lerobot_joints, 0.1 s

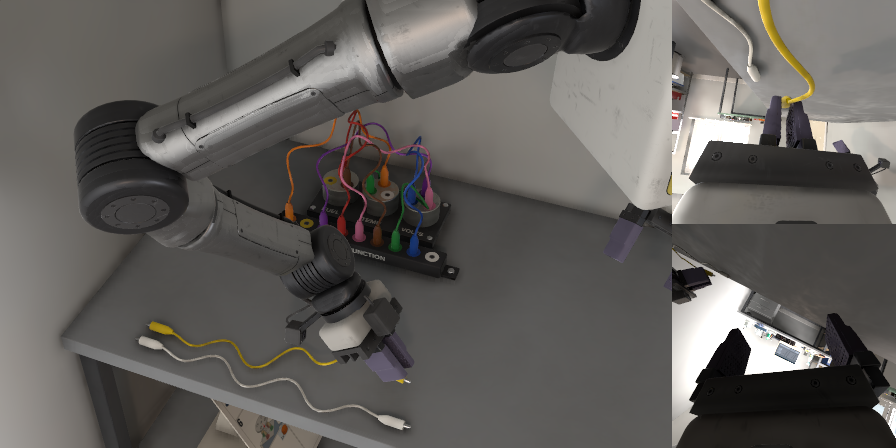R joints -31 5 -15 124 41 -103 32, 126 -67 983, -36 61 -71, -31 -79 -53, 94. L joints 31 62 -101 105 90 -41 71, 134 273 900, -46 -45 -76, 69 -72 1, 11. Torso joints 681. Base. Camera -582 568 1827, 71 -22 -66, -29 -96 0
{"right_j1.pos": -31.2, "right_j2.pos": 4.7, "right_j3.pos": -14.5, "right_j4.pos": 123.7, "right_j5.pos": 40.7, "right_j6.pos": -102.6, "right_j7.pos": 32.4, "right_grip.pos": 100, "left_j1.pos": 30.6, "left_j2.pos": 61.8, "left_j3.pos": -101.1, "left_j4.pos": 105.3, "left_j5.pos": 90.4, "left_j6.pos": -41.3, "left_j7.pos": 71.1, "left_grip.pos": 11, "t1.pos": 681.1, "forward.pos": 0.0, "left.pos": 0.0, "turn_left.pos": 0.0}

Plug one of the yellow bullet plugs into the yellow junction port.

{"right_j1.pos": -31.2, "right_j2.pos": 4.7, "right_j3.pos": -14.5, "right_j4.pos": 123.7, "right_j5.pos": 40.7, "right_j6.pos": -102.7, "right_j7.pos": 32.5, "right_grip.pos": 100, "left_j1.pos": 38.1, "left_j2.pos": 61.7, "left_j3.pos": -102.7, "left_j4.pos": 111.5, "left_j5.pos": 75.6, "left_j6.pos": -49.3, "left_j7.pos": 80.3, "left_grip.pos": 0, "t1.pos": 680.7, "forward.pos": 0.0, "left.pos": 0.1, "turn_left.pos": 0.0}
